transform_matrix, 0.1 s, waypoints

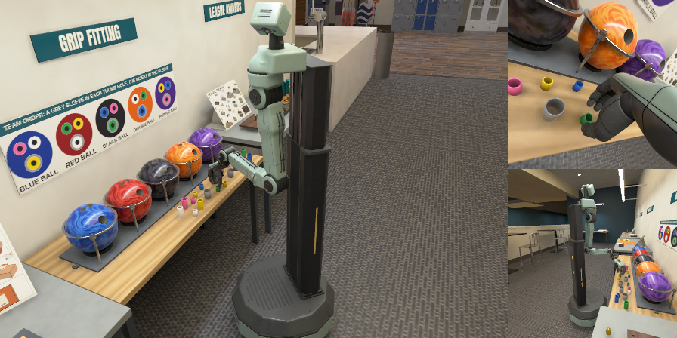R 261 -367 44, 0 0 -100, 30 -95 0, 39, tips 19 28 149, 31 85 150, 8 86 149, -13 48 80. Base. Camera 552 1426 1100, -24 -85 -48, -96 29 -4
matrix: 0.954 0.300 0.001 0.261 0.300 -0.954 0.000 -0.367 0.001 0.000 -1.000 0.044; gripper: 0.039; thumb: 0.019 0.028 0.149; index: 0.031 0.085 0.150; middle: 0.008 0.086 0.149; ring: -0.013 0.048 0.080
base: 0.000 0.000 0.000

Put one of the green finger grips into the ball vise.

matrix: 0.956 0.294 -0.003 0.260 0.294 -0.956 -0.003 -0.368 -0.004 0.002 -1.000 0.036; gripper: 0.035; thumb: 0.019 0.031 0.149; index: 0.031 0.082 0.150; middle: 0.008 0.083 0.149
base: 0.000 0.000 -0.001
